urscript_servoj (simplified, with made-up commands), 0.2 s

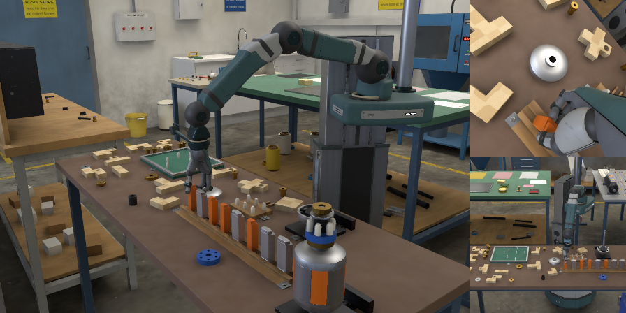R joints 72 66 65 48 160, 257 -621 76, 37 -48 -80, -49 63 -60, 11, tips 16 46 122, 23 71 99, 5 74 104. Torso joints 732. Base. Camera 1526 -570 569, -95 7 -29, 8 100 -2
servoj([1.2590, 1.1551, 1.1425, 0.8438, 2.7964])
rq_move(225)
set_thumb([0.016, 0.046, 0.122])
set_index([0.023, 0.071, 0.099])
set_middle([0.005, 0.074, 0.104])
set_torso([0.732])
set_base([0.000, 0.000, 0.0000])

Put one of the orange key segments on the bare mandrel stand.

servoj([1.2586, 1.1594, 1.1389, 0.8410, 2.7961])
rq_move(255)
set_thumb([0.017, 0.064, 0.114])
set_index([0.023, 0.068, 0.099])
set_middle([0.005, 0.071, 0.104])
set_base([0.000, 0.000, 0.0003])
